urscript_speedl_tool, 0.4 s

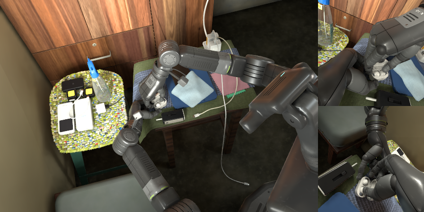R -95 1066 617, 10 99 4, -83 11 -55, 15, tips 15 26 125, 15 69 125, 6 43 74, -10 40 64, -21 38 58. L -101 1090 610, 72 52 45, 55 -5 -83, 12, tips 15 -29 124, 15 -66 125, 6 -45 62, -10 -43 56, -22 -42 51. Camera 1633, -7 87 49, 100 8 0

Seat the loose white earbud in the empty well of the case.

speedl(in_tool([0.002, -0.020, -0.011, 0.00, 0.00, -0.03]), a=5) # right
rq_move(215) # right
set_thumb([0.000, 0.000, 0.000]) # right
set_index([0.000, 0.000, 0.000]) # right
set_middle([0.000, 0.000, 0.000]) # right
set_ring([0.000, 0.000, 0.003]) # right
set_little([-0.001, 0.002, 0.003]) # right
speedl(in_tool([0.000, 0.000, 0.000, 0.00, 0.00, 0.00]), a=5) # left
rq_move(255) # left
set_thumb([0.000, 0.000, 0.000]) # left
set_index([0.000, 0.000, 0.000]) # left
set_middle([0.000, 0.000, 0.000]) # left
set_ring([0.000, 0.000, 0.000]) # left
set_little([0.000, 0.000, 0.000]) # left
